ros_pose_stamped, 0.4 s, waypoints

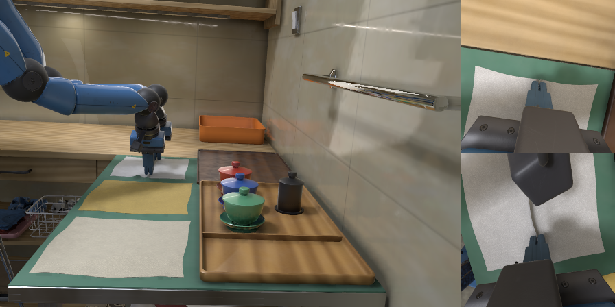R 554 141 817, 6 34 -94, 98 -17 0, 2. L 588 327 817, 6 34 -94, 99 -17 0, 2. Base. Camera 508 -1142 1159, 22 95 -22, 98 -21 6
right_pose: {position: {x: 0.5541, y: 0.1410, z: 0.8171}, orientation: {x: -0.755, y: -0.633, z: -0.133, w: 0.111}}
right_gripper: {position: 0.0017}
left_pose: {position: {x: 0.5882, y: 0.3271, z: 0.8171}, orientation: {x: -0.754, y: -0.633, z: -0.133, w: 0.114}}
left_gripper: {position: 0.0018}
base: {forward: 0.0000, left: 0.0000, turn_left: 0.000}

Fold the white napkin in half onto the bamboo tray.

right_pose: {position: {x: 0.5551, y: 0.1404, z: 0.8212}, orientation: {x: -0.755, y: -0.633, z: -0.132, w: 0.111}}
right_gripper: {position: 0.0000}
left_pose: {position: {x: 0.5884, y: 0.3271, z: 0.8212}, orientation: {x: -0.754, y: -0.633, z: -0.134, w: 0.114}}
left_gripper: {position: 0.0000}
base: {forward: -0.0001, left: 0.0000, turn_left: 0.000}
